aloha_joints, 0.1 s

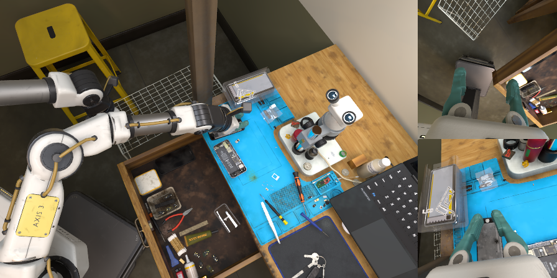R joints -22 66 -56 78 -112 -20 -16, 665 -353 46, 59 -41 -70, -56 -83 1, 15. L joints -29 33 0 92 0 55 29, 458 -42 68, 0 0 -100, 0 -100 0, 72. Torso joints 458. Camera 312 -432 799, 31 16 -94, 50 -87 1
[-0.503, 0.580, 0.007, 1.601, -0.006, 0.960, 0.513, 1.00, -0.392, 1.160, -0.970, 1.354, -1.950, -0.342, -0.276, 0.21, 0.458]

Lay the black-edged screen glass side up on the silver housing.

[-0.503, 0.579, 0.007, 1.603, -0.006, 0.959, 0.513, 1.00, -0.442, 1.275, -1.099, 1.280, -2.001, -0.429, -0.016, 0.21, 0.458]
